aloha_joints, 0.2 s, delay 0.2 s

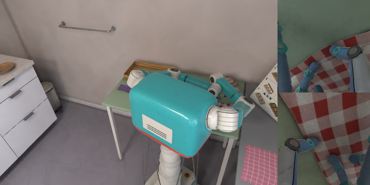R joints 64 15 -57 71 59 -95 -71, 493 -43 13, 0 -1 -100, -66 75 -1, 32, tips 0 -23 123, 96 0 108, 0 23 123, -96 0 109. L joints 74 3 -74 79 70 -88 30, 366 -84 13, -1 0 -100, -54 84 0, 31, tips 0 22 123, 90 0 114, 0 -22 123, -93 0 112. Torso joints 426. Base. Camera -696 -468 1095, 55 55 -62, 65 -75 -9
[1.292, 0.057, -1.298, 1.371, 1.217, -1.536, 0.531, 0.25, 0.000, 0.022, 0.123, 0.090, 0.000, 0.114, 0.000, -0.022, 0.123, -0.093, 0.000, 0.112, 1.125, 0.258, -0.987, 1.235, 1.036, -1.655, -1.244, 0.25, 0.000, -0.023, 0.123, 0.096, 0.000, 0.108, 0.000, 0.023, 0.123, -0.096, 0.000, 0.109, 0.426, 0.000, 0.000, 0.000]

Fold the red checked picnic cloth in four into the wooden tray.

[1.288, 0.055, -1.301, 1.364, 1.214, -1.531, 0.528, 0.25, 0.000, 0.022, 0.123, 0.094, 0.000, 0.110, 0.000, -0.022, 0.123, -0.096, 0.000, 0.108, 1.123, 0.257, -0.990, 1.229, 1.033, -1.651, -1.247, 0.11, 0.000, -0.014, 0.120, 0.091, 0.000, 0.112, 0.000, 0.013, 0.119, -0.091, 0.000, 0.113, 0.425, 0.000, 0.000, 0.000]
